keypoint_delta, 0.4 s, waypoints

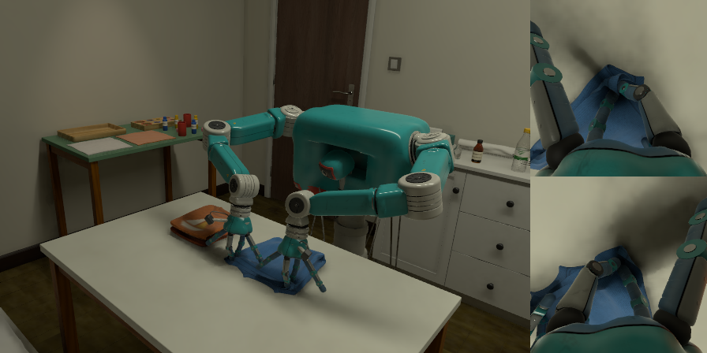R -73 640 1107, -12 98 -18, 50 21 84, 0, tips 0 -6 124, 97 0 108, 0 7 124, -96 0 109. L 83 633 969, -12 97 -20, -50 -23 -83, 1, tips 0 6 124, 97 0 108, 0 -8 124, -96 0 108. Base. Camera 655, 1 33 94, 100 -3 0

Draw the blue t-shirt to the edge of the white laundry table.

R498499498503503504504501504t500510497i499500501m500487497r500500500 L496500494509505515505501508t500490497i500500500m500511496r500500500 B500500500
